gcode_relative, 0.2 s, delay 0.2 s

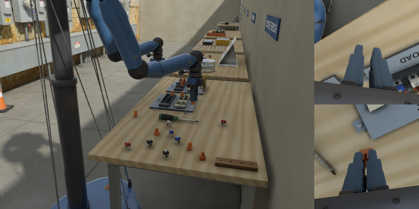R 524 -163 86, 0 0 -100, 77 64 0, 9. L 501 339 97, 0 1 -100, 97 26 0, 14. Base. Camera -138 -1402 564, 32 88 -34, 94 -34 0

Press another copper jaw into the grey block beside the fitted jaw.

T1 G91 G1 X-8.6 Y46.6 Z-0.4 A0.1 B-0.3 C3.7 S0.0
